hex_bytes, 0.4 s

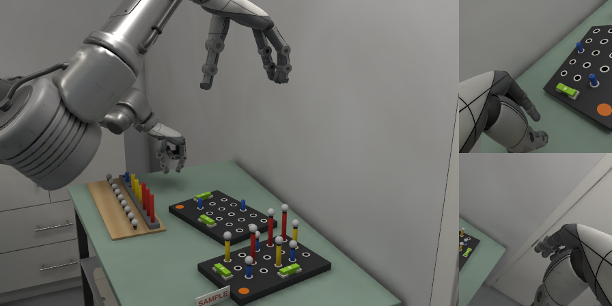R 17 228 940, 0 100 0, 92 0 40, 104, tips 9 -10 133, 25 112 135, 7 113 135, -11 113 131. L -173 691 1690, 0 100 -1, -96 -1 -28, 8, tips 16 -33 134, 17 -68 135, 7 -47 79, -11 -44 71. Base. Camera 792, 0 36 93, 100 0 0

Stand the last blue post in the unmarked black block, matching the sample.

8048007FF800800800000800800800800800800800800800800800800497B548338157F87FEEC9800800800800800800800800800800800800800800800
